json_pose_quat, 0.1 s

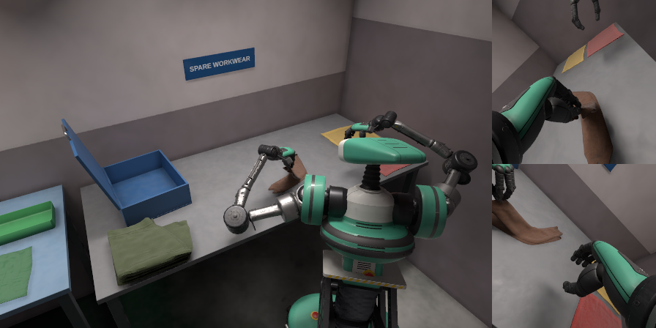R 553 37 202, 12 17 -98, 57 79 21, 48, tips 15 15 125, 21 79 126, 4 78 126, -13 79 121, -27 81 109. L 409 324 133, 28 -13 -95, -82 49 -31, 0, tips 14 -39 125, 21 -49 125, 3 -48 126, -12 -47 121, -28 -49 110. Base. Camera -898 207 1003, 81 21 -55, 22 -97 -4
{"right": {"position": [0.553, 0.037, 0.202], "rotation": [0.032, 0.304, 0.947, 0.100], "gripper": 0.048, "thumb": [0.015, 0.015, 0.125], "index": [0.021, 0.079, 0.126], "middle": [0.004, 0.078, 0.126], "ring": [-0.013, 0.079, 0.121], "little": [-0.027, 0.081, 0.109]}, "left": {"position": [0.409, 0.324, 0.133], "rotation": [0.092, -0.490, 0.858, -0.127], "gripper": 0.000, "thumb": [0.014, -0.039, 0.125], "index": [0.021, -0.049, 0.125], "middle": [0.003, -0.048, 0.126], "ring": [-0.012, -0.047, 0.121], "little": [-0.028, -0.049, 0.110]}, "base": [0.000, 0.000, 0.000]}

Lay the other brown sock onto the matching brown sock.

{"right": {"position": [0.553, 0.037, 0.203]}, "left": {"position": [0.402, 0.332, 0.120], "rotation": [0.084, -0.489, 0.860, -0.116], "gripper": 0.001, "thumb": [0.019, -0.073, 0.107], "index": [0.019, -0.031, 0.116], "middle": [0.005, -0.038, 0.121], "ring": [-0.012, -0.048, 0.121], "little": [-0.028, -0.050, 0.110]}}
